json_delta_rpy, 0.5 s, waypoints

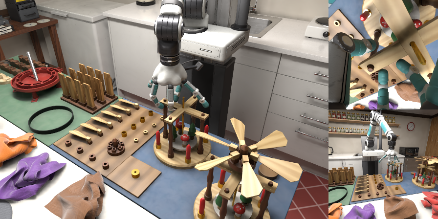R 533 192 1021, -2 -1 -100, 100 1 -2, 45, tips 0 -30 147, 112 -36 129, 18 25 147, -18 25 147, -112 -36 129. Base. Camera 1142 616 1509, -66 -49 -57, -58 81 -2

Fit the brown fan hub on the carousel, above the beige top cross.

{"arm": {"position": {"x": 13.0, "y": -12.5, "z": 42.9}, "thumb": {"thumb_x": 0.0, "thumb_y": 0.0, "thumb_z": -0.1}, "index": {"index_x": 0.1, "index_y": 0.1, "index_z": 0.1}, "middle": {"middle_x": -0.3, "middle_y": 0.6, "middle_z": -0.2}, "ring": {"ring_x": 0.6, "ring_y": 0.2, "ring_z": 0.2}, "little": {"little_x": 0.5, "little_y": 0.1, "little_z": 0.4}}}
